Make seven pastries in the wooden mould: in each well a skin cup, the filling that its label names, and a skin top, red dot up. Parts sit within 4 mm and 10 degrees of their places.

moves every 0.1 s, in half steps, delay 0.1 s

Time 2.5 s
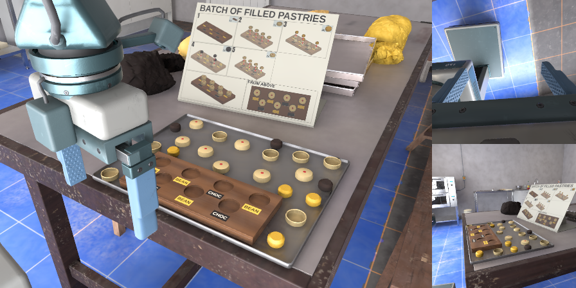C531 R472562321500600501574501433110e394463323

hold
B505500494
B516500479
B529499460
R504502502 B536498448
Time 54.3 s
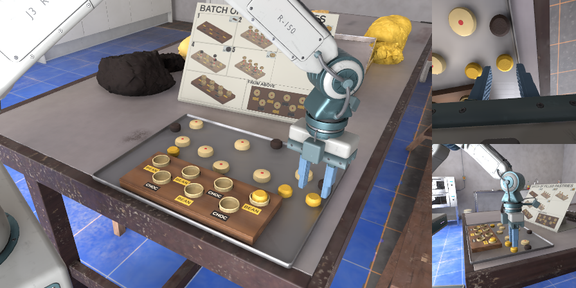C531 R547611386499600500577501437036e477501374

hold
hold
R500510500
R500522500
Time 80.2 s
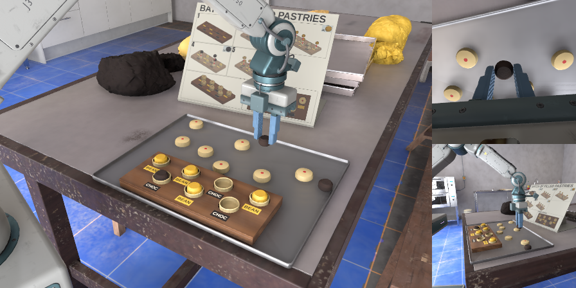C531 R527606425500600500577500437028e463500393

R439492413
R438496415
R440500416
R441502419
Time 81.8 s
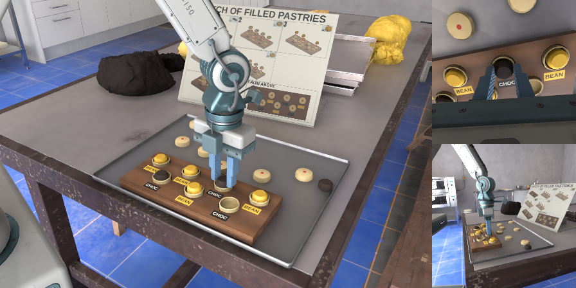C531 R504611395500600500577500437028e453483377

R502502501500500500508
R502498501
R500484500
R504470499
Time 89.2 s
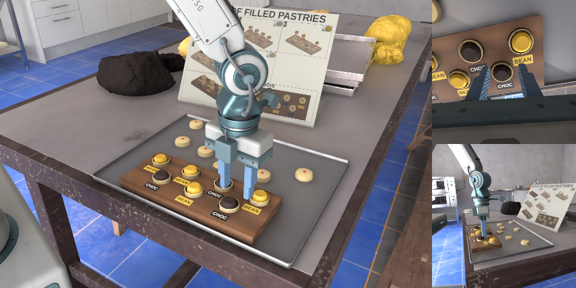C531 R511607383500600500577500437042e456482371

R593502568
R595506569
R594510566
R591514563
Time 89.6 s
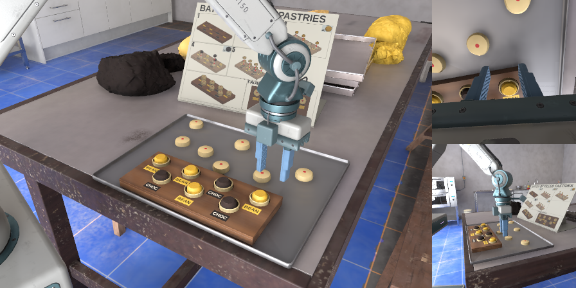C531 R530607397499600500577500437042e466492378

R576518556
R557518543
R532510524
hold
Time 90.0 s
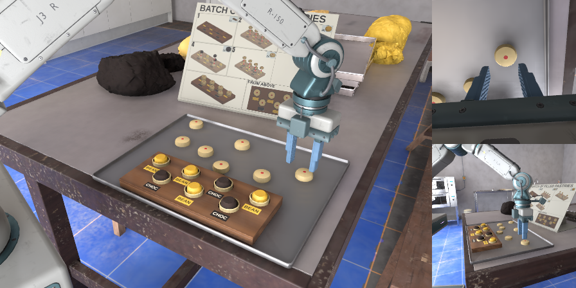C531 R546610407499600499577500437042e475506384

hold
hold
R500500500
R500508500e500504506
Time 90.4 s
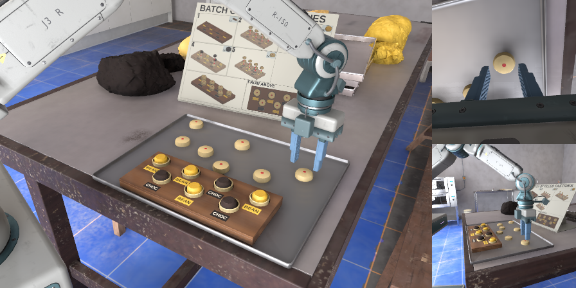C531 R547610408500600500577500437042e476508384

R500524500e503512510
R500534500e508518509
R501534498
R501522498
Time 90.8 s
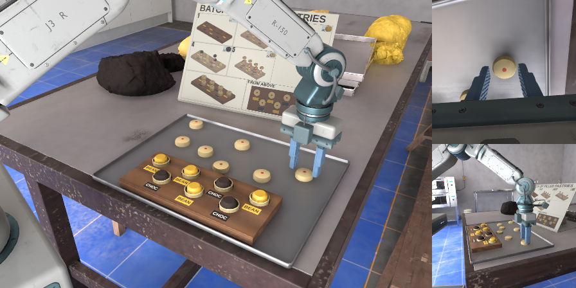C531 R548615408500600500577500437042e477510385

R500512500
hold
hold
R501500498500500500497
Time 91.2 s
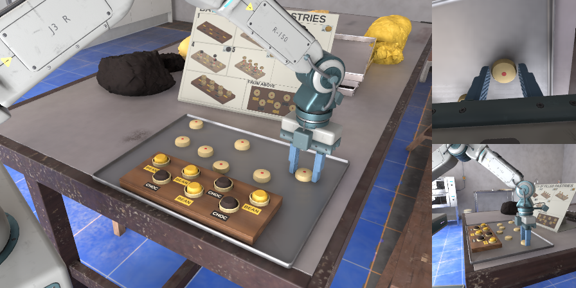C531 R548618408500600500577500437042e478511386

hold
R500500500500500500497
hold
hold
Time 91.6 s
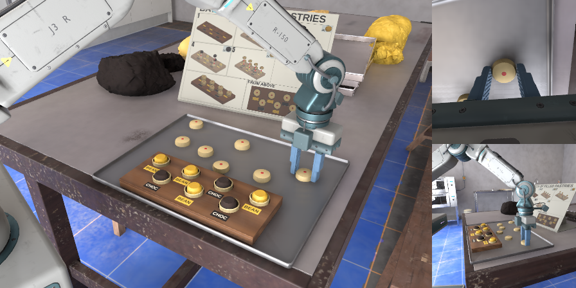C531 R548618408500600500577500437037e478511386

hold
R500484500
R497468497
R481450481
R460446463
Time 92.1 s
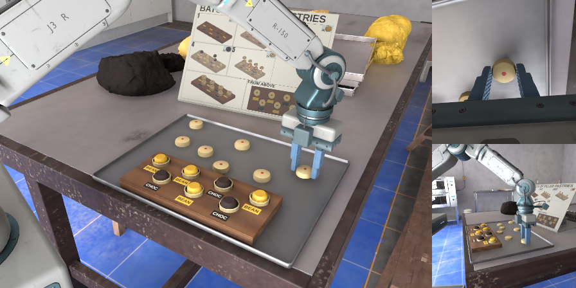C531 R548615408500600500577500437036e477510385

R439450443
R427462430
R418478423
R418490423
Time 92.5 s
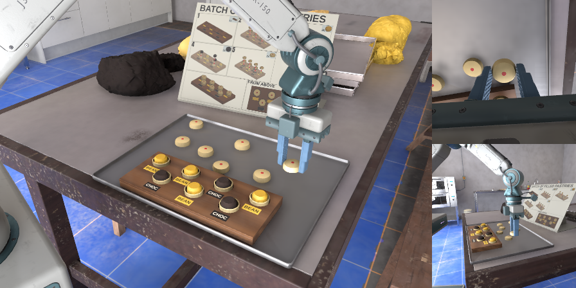C531 R536605398500600500577500437036e468495379

R432502434
R447508450
R471508473
R489504490
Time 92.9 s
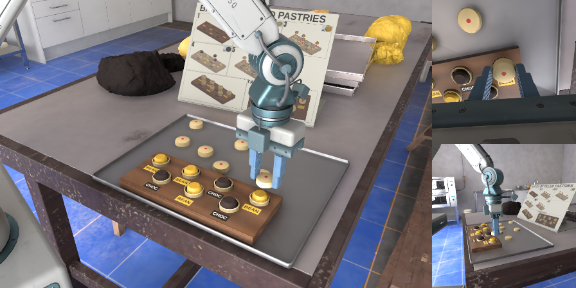C531 R522605385500600500577500437036e461485372

R500500500500500500500
hold
R500500500
hold
R500510500
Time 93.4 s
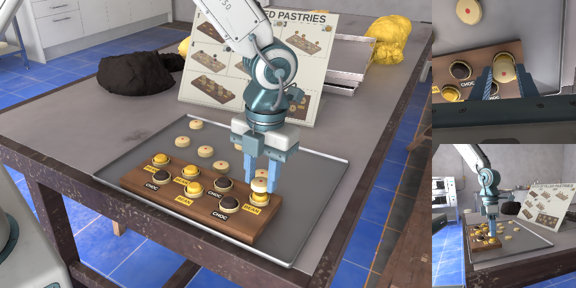C531 R521605384500600500577500437036e460484371

R500522500
R500528500
R500526500
R500516500
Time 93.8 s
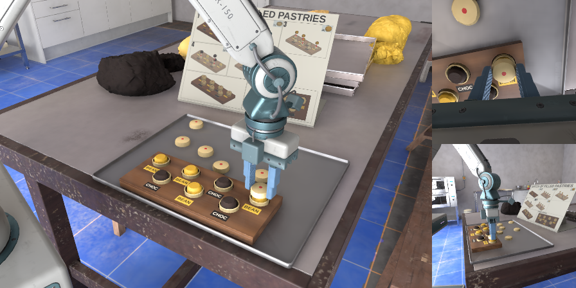C531 R521610384500600500577500437036e462486372

R500508500500500500506
hold
hold
R500490500
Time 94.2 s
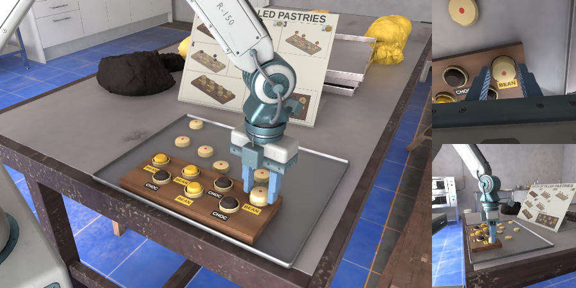C531 R521611384500600500577500437042e463487372

R499474502
R503468522
R510474552
R513492580e496520543
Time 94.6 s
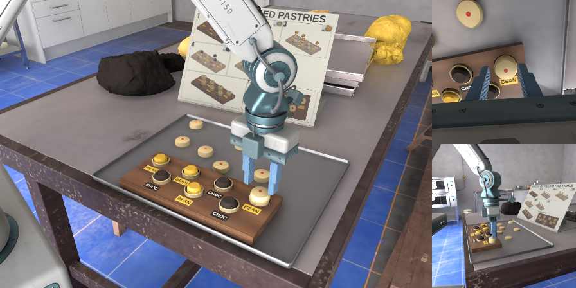C531 R521606387500600500577500437042e461486372

R514508596e503532554
R513522587e510538552
R510528569
R507524541
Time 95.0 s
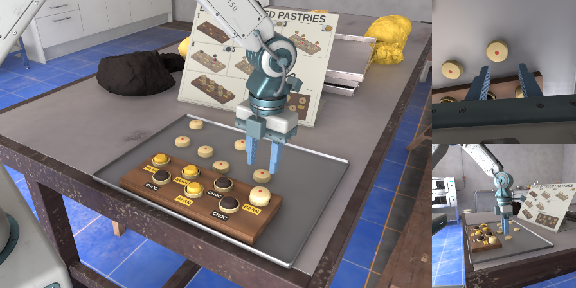C531 R524609404500600500577500437042e462491382

hold
hold
hold
hold
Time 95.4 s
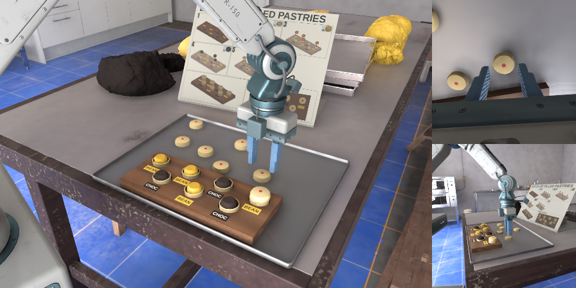C531 R525611408500600500577500437042e463494385

R500516500
R500530500
R500536500
R500528500
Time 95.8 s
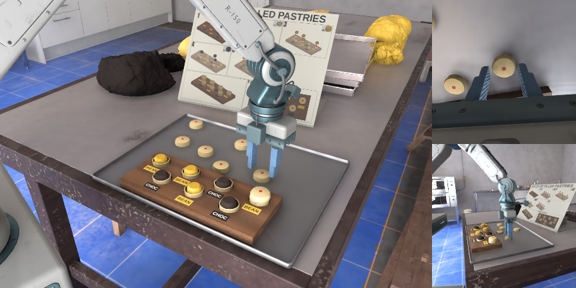C531 R525615408500600500577500437042e464496385

R501516498
R500508500
hold
R500500500
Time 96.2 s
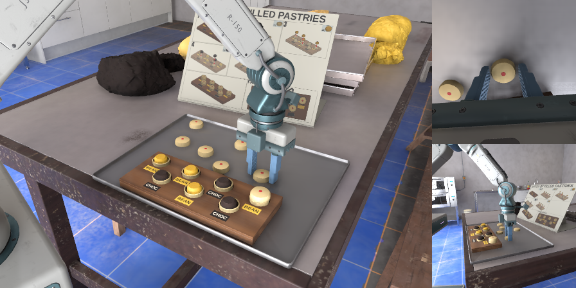C531 R525618408500600500577500437042e466498386

R500500500500500500497
hold
R500500500500500500497
hold
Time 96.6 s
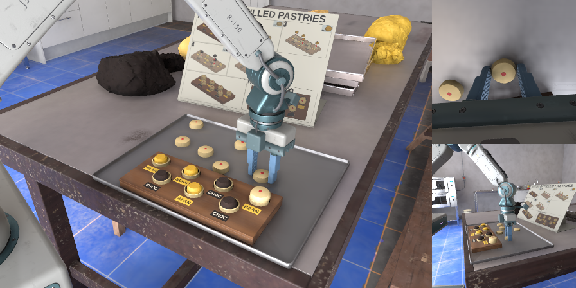C531 R525618408500600500577500437037e466498386

hold
hold
R500484500
R497466497
R488450481
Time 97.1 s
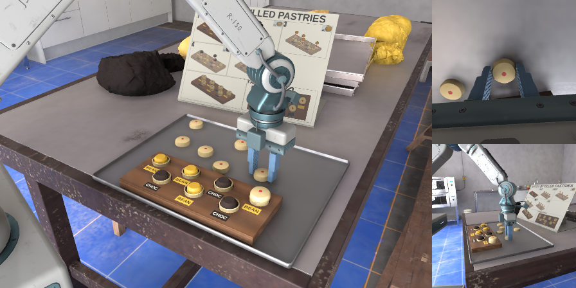C531 R525616408500600500577500437036e466498386

R474448459
R459452435
R450462419
R444476411
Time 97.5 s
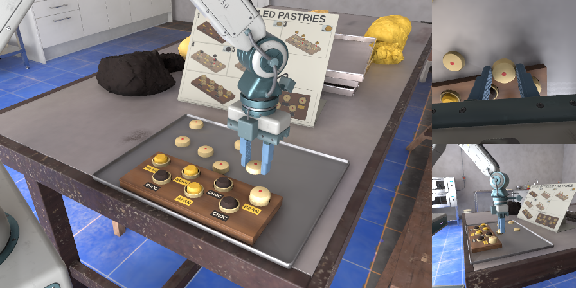C531 R518606398500600500577500437036e459488380

R443490413
R451502426
R464510445
R481510470
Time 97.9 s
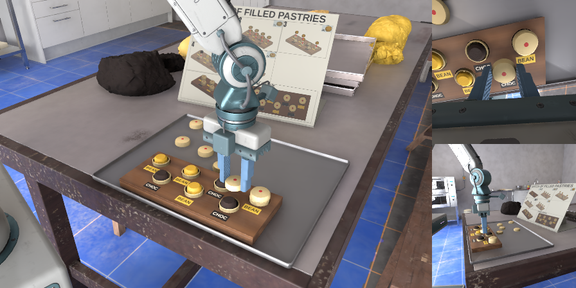C531 R508605382500600500577500437036e453479370

R491504489
R499500497
hold
hold
R500514500
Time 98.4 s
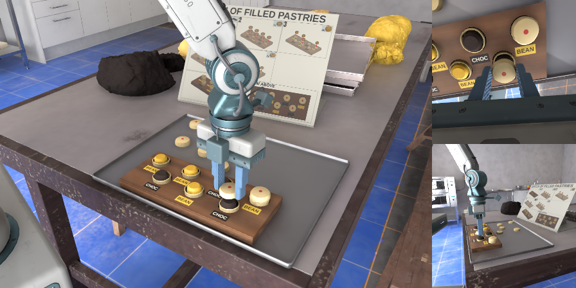C531 R506606380500600500577500437036e452478368

R500526500
R500530500
R500522500
R498514499
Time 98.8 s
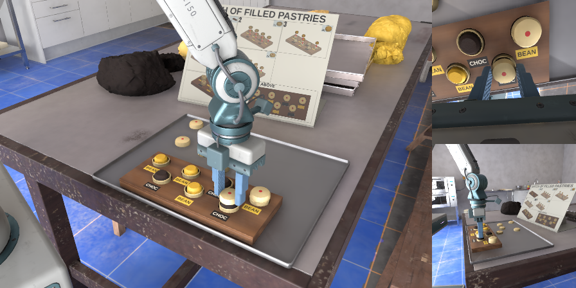C531 R506610380500600500577500436036e455480369

R500506500500498500506
hold
hold
R500500500
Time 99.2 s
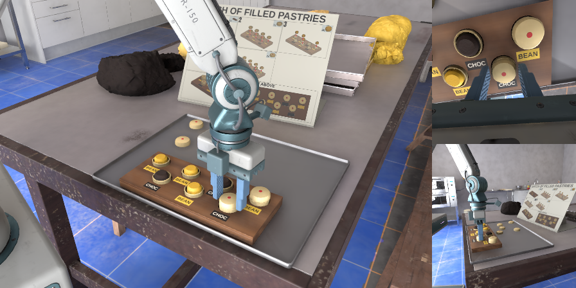C531 R506611380500600500578500437042e456481370

R500498500
R500486500
R500472506
R505468534
R510474565
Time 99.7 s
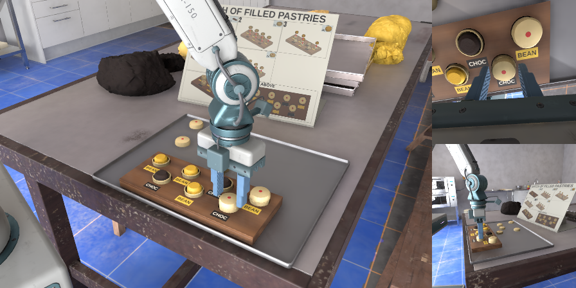C531 R506609380500600500578500437042e455480369

R514486594
R516492607e496524556
R518500614e500532561
R518502614e505536561
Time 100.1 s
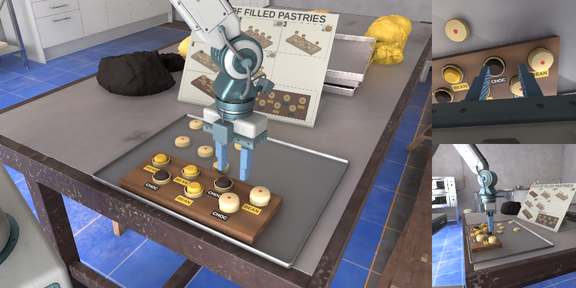C531 R509605397500600500578500437042e453482377

R519508612
R519510612
R517516611
R516518607
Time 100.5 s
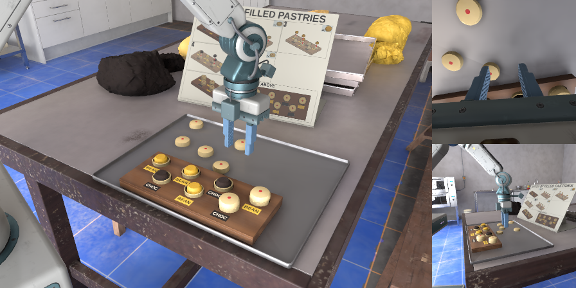C531 R513606419499600500578500437042e454490389

R514522589
R511520567
R507514536
R502504513
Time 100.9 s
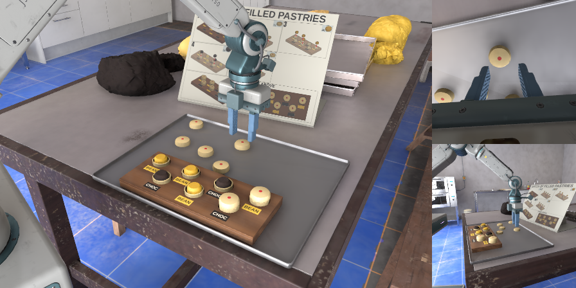C531 R516610438499600499578500437042e457501399

hold
hold
hold
R500516500
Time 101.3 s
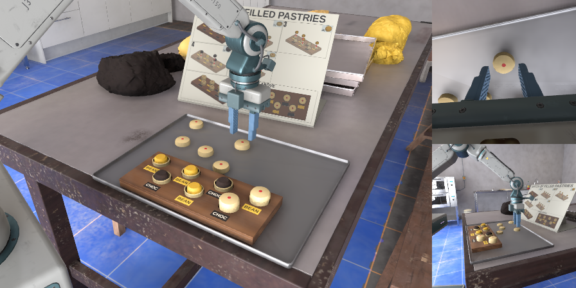C531 R517611440500600500578500437042e457502399

R500532500
R500538500
R500528500
R500516500
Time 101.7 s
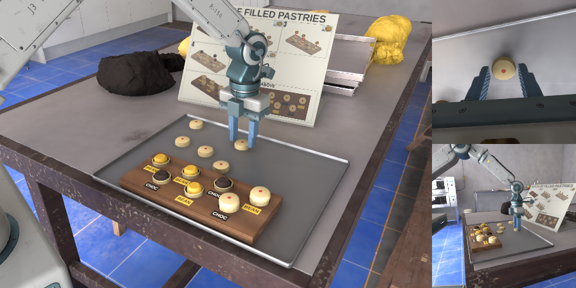C531 R517616440500600500578500437042e459504401

hold
hold
R500500500500502500497
R500500500500500500496
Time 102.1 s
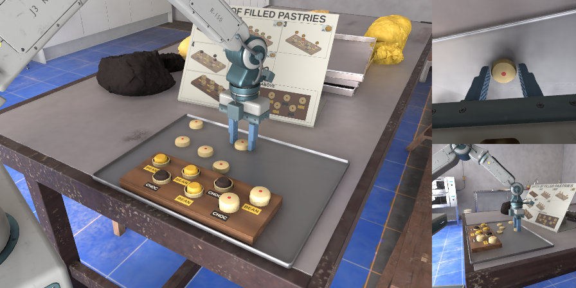C531 R517618440500600500578500437041e459505401

R500500500500500500500
R500500500500500500497
hold
hold
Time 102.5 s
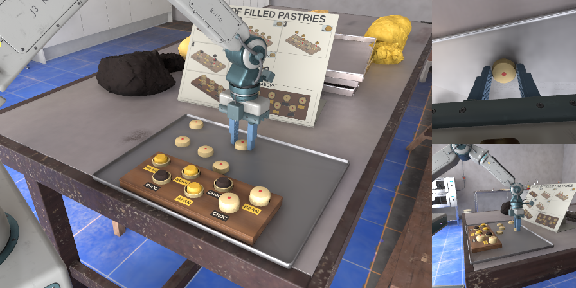C531 R517618440500600500578500437037e459506401

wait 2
R501484498
R498468495
R492454474
R486452449
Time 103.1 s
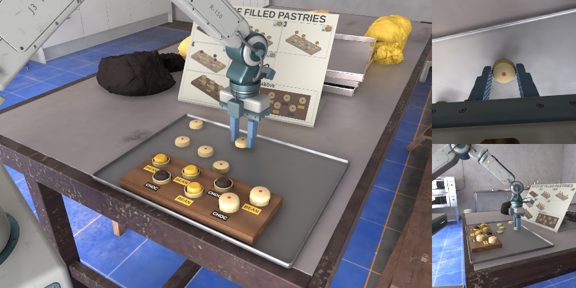C531 R517615439500600500578500437036e458504400

R481454419
R476464403
R473476393
R473484393
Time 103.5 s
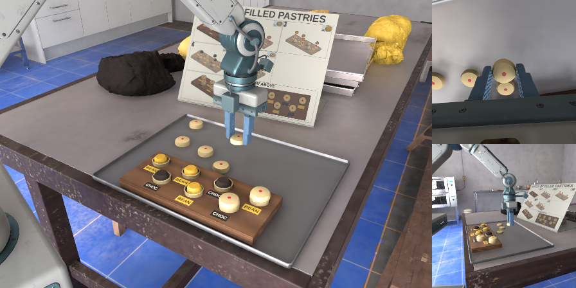C531 R513606425500600500577500437036e454492391

R472490391
R472498395e483464452
R477506412e490474463
R483510433e496484473
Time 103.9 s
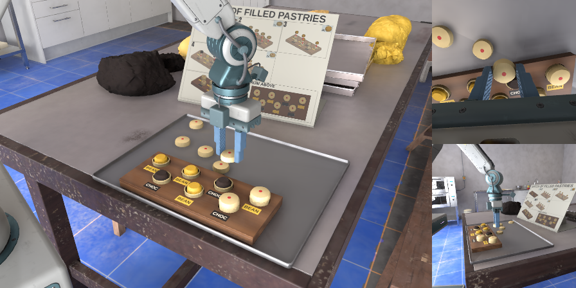C531 R506604404500600500578500437036e451482379

R491508463
R496504486
hold
hold
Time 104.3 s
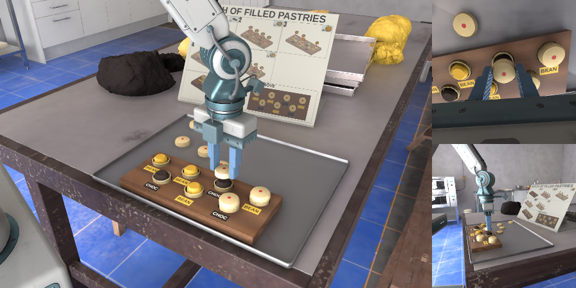C531 R504606395500600500577500437036e450480376

hold
R500512500
R500526500
R500530500
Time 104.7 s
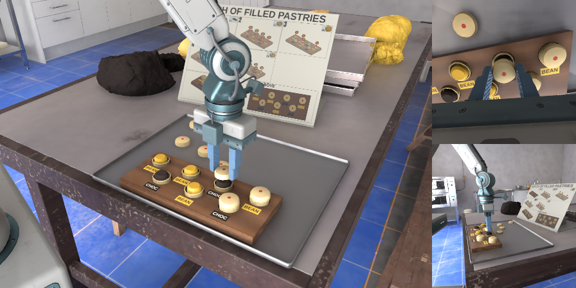C531 R504607395500600500578500437036e451481376

R500522500
R500512500
R500506500500500500507
hold
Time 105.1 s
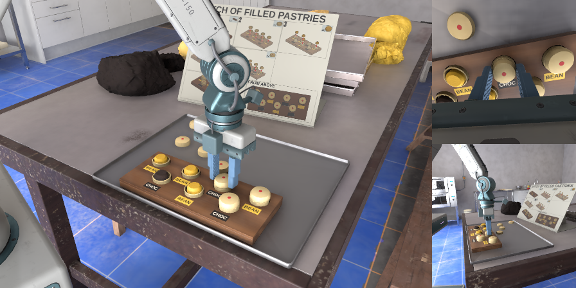C531 R504611395500600500578500437036e453483378

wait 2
R500496500
R500484500
R499472504
R491472533
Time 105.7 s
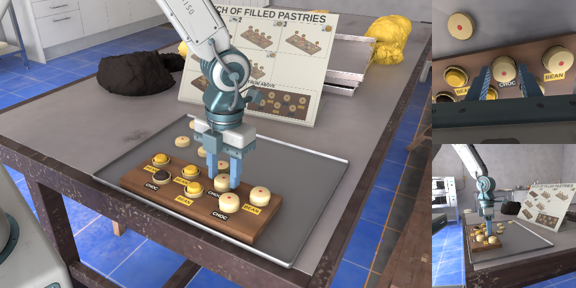C531 R504610395500600500578500437043e453483378

R484482566
R476492595
R474498607
R470502612
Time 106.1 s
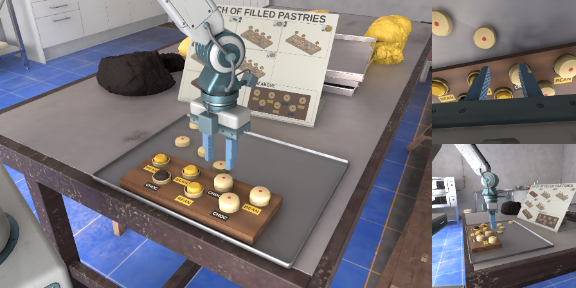C531 R501606406500600500578500437043e449482381

R472504613
R472504611
R472504611
R472506611
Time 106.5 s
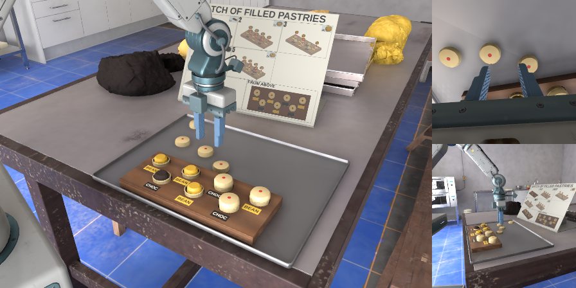C531 R496607429500600499578500437043e445487392

R472510611
R473512609e481546557
R472514605
R476514589
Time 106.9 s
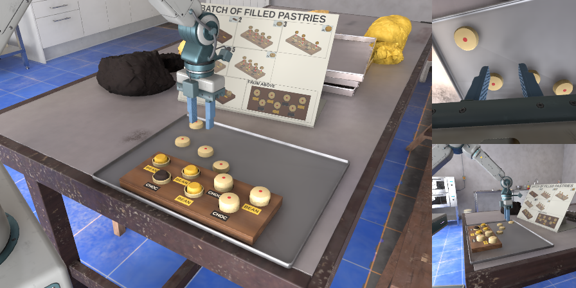C531 R491608452499600499578500437043e442496404

R482512570
R491508539
hold
hold
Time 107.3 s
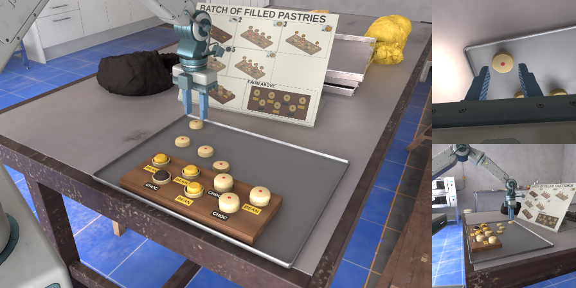C531 R487611467500600499578500437043e440503411

hold
hold
R502516501
R502530501
